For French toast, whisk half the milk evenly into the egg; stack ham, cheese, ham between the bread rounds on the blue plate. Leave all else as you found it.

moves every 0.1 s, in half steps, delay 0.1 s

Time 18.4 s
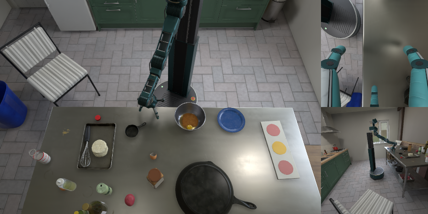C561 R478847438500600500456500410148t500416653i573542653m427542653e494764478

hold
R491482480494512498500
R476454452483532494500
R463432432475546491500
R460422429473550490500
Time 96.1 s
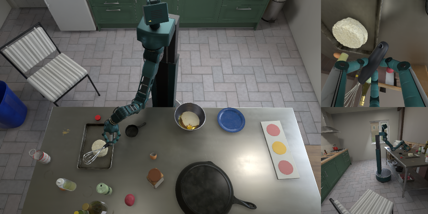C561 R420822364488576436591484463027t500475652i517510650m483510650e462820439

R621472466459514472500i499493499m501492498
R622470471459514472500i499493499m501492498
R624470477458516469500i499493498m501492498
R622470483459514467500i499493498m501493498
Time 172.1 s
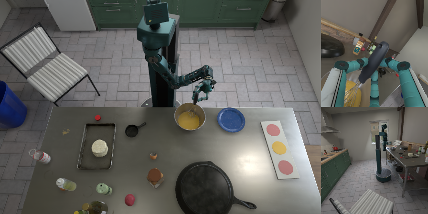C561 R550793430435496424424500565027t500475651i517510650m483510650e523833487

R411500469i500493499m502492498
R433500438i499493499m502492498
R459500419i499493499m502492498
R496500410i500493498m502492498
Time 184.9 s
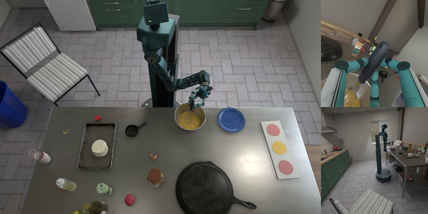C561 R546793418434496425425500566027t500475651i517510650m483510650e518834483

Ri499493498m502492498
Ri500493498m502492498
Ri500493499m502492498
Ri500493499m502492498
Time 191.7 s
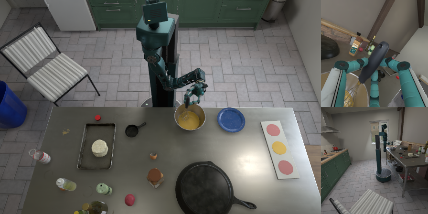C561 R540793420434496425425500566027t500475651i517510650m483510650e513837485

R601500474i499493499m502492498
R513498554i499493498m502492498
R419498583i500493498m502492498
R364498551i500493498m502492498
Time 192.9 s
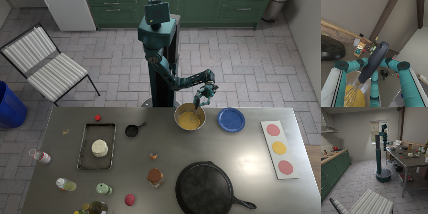C561 R551793422434496425425500566027t500475651i517510650m483510650e524832484

R416500438i499493498m502492498
R533502459i499493498m502492498
R616500512i499493498m502492498
R628498574i500493499m502492498
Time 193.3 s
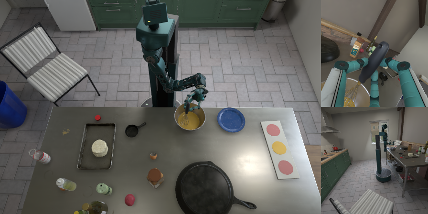C561 R542793413434497425425500566027t500475651i517510650m483510650e514836482

R561498583i500493499m502492498
R454498532i500493499m502492498
R391498455i499493498m502492498
R400500392i499493498m502492498
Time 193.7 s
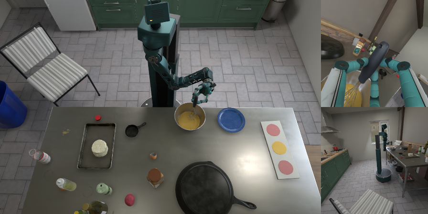C561 R548793424434496425425500566027t500475651i517510650m483510650e522833485

R466502405i499493498m502492498
R550502484i500493499m502492498
R592500572i500493499m502492498
R564498631i500493499m502492498
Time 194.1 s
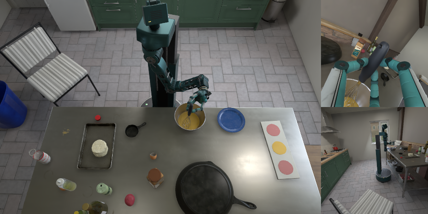C561 R546793412434496425425500566027t500475651i517510650m483510650e517835481

R501498603i500493499m502492498
R443498500i499493499m502492498
R435500404i499493499m502492498
R477502357i499493498m502492498
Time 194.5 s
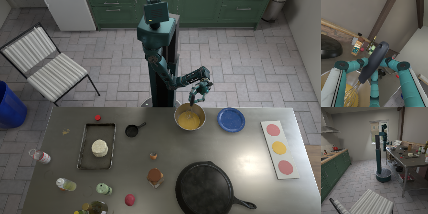C561 R544793424434496425425500566027t500475651i517510650m483510650e518835486

R526500403i499493498m502492498
R552500514i500493498m502492498
R533498609i500493499m502492498
R477498641i500493499m502492498
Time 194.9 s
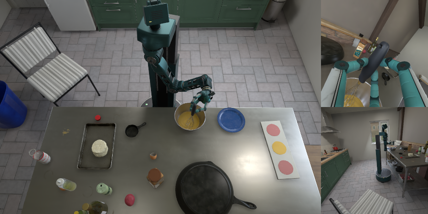C561 R549794414434496425425500566027t500475651i517510650m483510650e520833480

R442498584i500493499m502492498
R453500470i499493498m502492497
R501500387i499493498m502492498
R561502370i499493498m502492498
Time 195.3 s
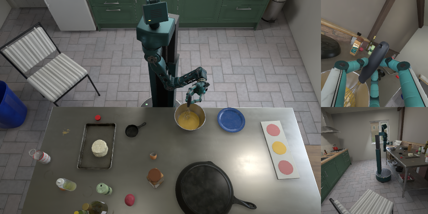C561 R541793422434496425425500566026t500475651i517510650m483510650e515836486

R578502433i500493499m501492498
R536498540i500493499m502492498
R468498607i500493499m502492498
R400498605i500493499m502492498
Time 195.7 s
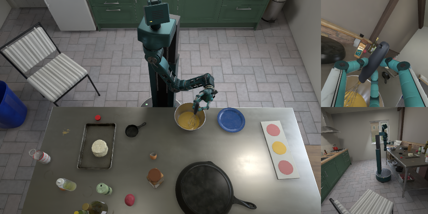C561 R551793416434496425425500566027t500475651i517510650m483510650e523832481

R404498539i499493498m502492498
R477500450i499493498m502492498
R564500406i499493498m502492498
R624502427i500493499m502492498
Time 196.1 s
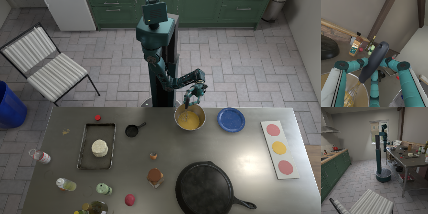C561 R540793419434496425425500566027t500475651i517510650m483510650e513837485

R603500487i500493499m502492498
R506498554i500493499m502492498
R408498570i500493499m502492498
R358498533i499493498m502492497
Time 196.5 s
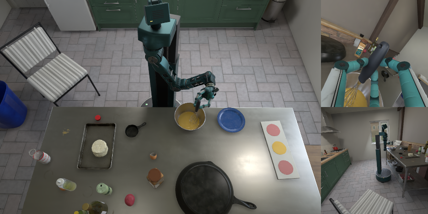C561 R552793419434496425425500566027t500475651i517510650m483510650e524832482

R398498490i499493498m502492498
R509500475i499493498m501492498
R581500480i500493499m501492498
R569500492i500493499m502492498
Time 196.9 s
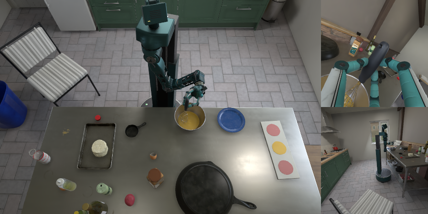C561 R540793419434497425425500566027t500475651i517510650m483510650e512837484

R522500499i500493499m502492498
Ri499493498m502492498
Ri499493498m502492498
Ri499493498m502492498
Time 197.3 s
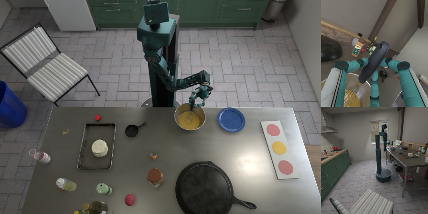C561 R546793418434496425425500566027t500475651i517510650m483510650e518834483

Ri500493499m502492498
R508500503i500493499m502492498
R503500502i500493499m502492498
Ri499493498m502492498
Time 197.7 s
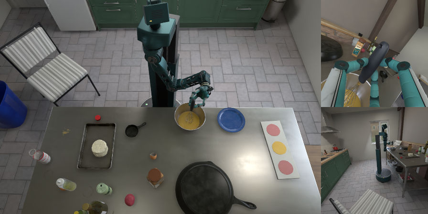C561 R547793418434496425425500566027t500475651i517510650m483510650e518834483

Ri499493498m502492498
Ri499493498m502492498
Ri500493499m502492498
Ri500493499m502492498
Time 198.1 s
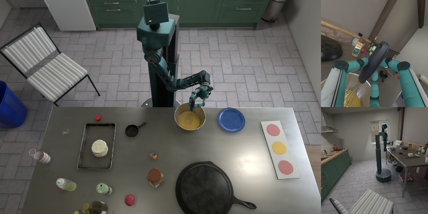C561 R546793418434496425425500566026t500475651i517510650m483510650e519834483

Ri500493499m502492498
Ri499493498m502492498
Ri499493498m502492498
R519500503i499493498m502492498
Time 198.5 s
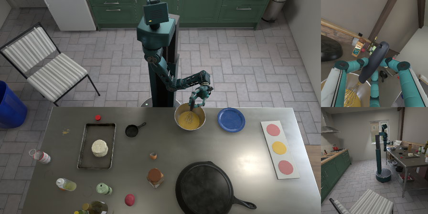C561 R546793418434496425425500566027t500475651i517510650m483510650e519834483

R565500513i500493499m502492498
R582500531i500493499m502492498
R534498555i500493499m502492498
R468500565i499493499m502492498
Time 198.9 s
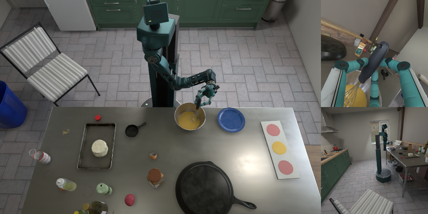C561 R558793422434496425425500566027t500475651i517510650m483510650e526831484

R421498550i499493498m502492498
R406498518i499493498m501492498
R407500482i499493498m501492498
R424502447i500493499m501492498
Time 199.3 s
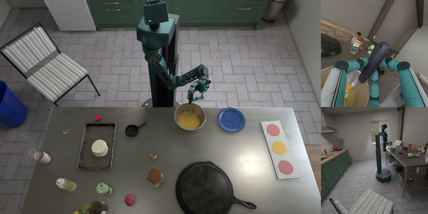C561 R542793430435496424424500565026t500475651i517510650m483510650e517835488

R452500422i500493499m502492498
R483500411i500493499m502492498
R518498412i499493498m502492498
R553500424i499493498m501492498
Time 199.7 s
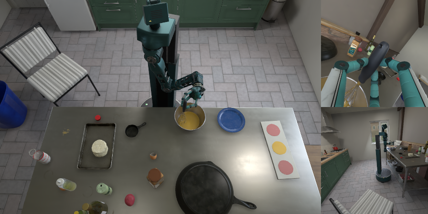C561 R534793415434496425425500566027t500475651i517510650m483510650e509837484

R580500449i499493498m502492498
R593500481i500493499m502492498
R593498518i500493499m502492498
R577498551i500493499m502492498
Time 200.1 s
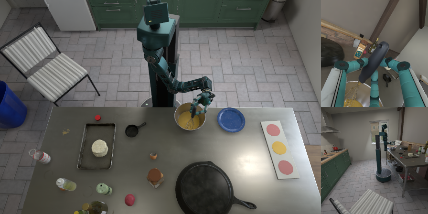C561 R550793406434496425425500566027t500475651i517510650m483510650e521833478

R551498577i499493498m502492498
R517500589i499493498m502492498
R481500590i499493498m502492498
R448500574i500493499m502492498
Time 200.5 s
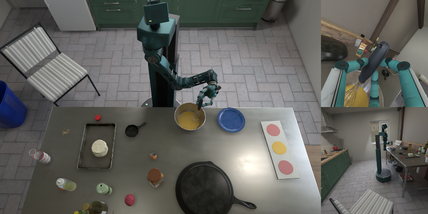C561 R558793422434496425425500566027t500475651i517510650m483510650e528830483

R421498550i500493499m502492498
R408498518i500493499m502492498
R409500480i499493498m502492498
R424500447i499493498m502492498
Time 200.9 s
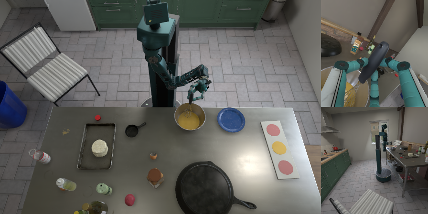C561 R543793430435496424424500565027t500475651i517510650m483510650e517835488

R449500423i499493498m502492498
R483500411i500493499m502492498
R519500410i500493499m502492498
R553500424i500493499m502492498
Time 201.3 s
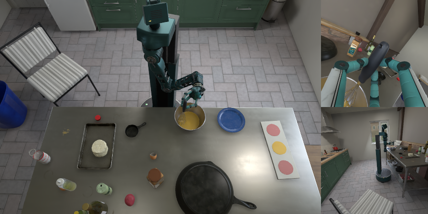C561 R534793415434496425425500566027t500475651i517510650m483510650e509837484

R579500450i499493498m502492498
R592500482i499493498m502492498
R593498518i499493498m502492498
R577498551i500493499m502492498
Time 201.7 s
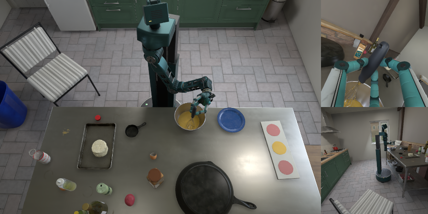C561 R550793406434496425425500566027t500475651i517510650m483510650e521833478

R551498577i500493499m502492498
R517500589i500493499m502492498
R479500589i499493499m502492498
R447500576i499493498m502492497
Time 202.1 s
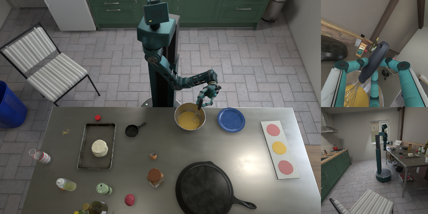C561 R559793422434496425425500566027t500475651i517510650m483510650e528830483

R421498550i499493498m502492498
R409498516i499493498m501492498
R409500480i500493498m501492498
R423500449i500493499m501492498
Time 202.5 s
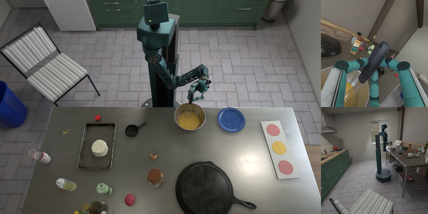C561 R543793430435496424424500565026t500475651i517510650m483510650e517835488

R449500423i500493499m501492498
R483500411i500493499m502492498
R519500410i499493498m502492498
R553500424i499493498m501492498
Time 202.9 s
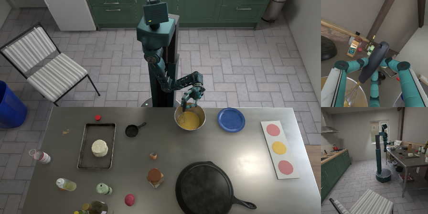C561 R534793415434496425425500566027t500475651i517510650m483510650e509837484

R579500450i499493498m501492498
R592500482i500493499m501492498
R593498518i500493499m502492498
R577498551i500493499m502492498
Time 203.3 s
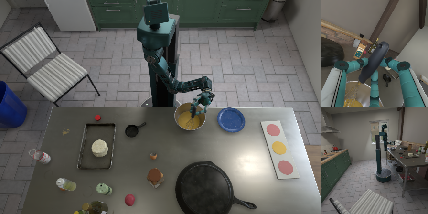C561 R550793406434496425425500566027t500475651i517510650m483510650e521833478

R551498577i499493498m501492498
R517500589i499493498m501492498
R479500589i499493498m501492498
R447500576i500493499m502492498
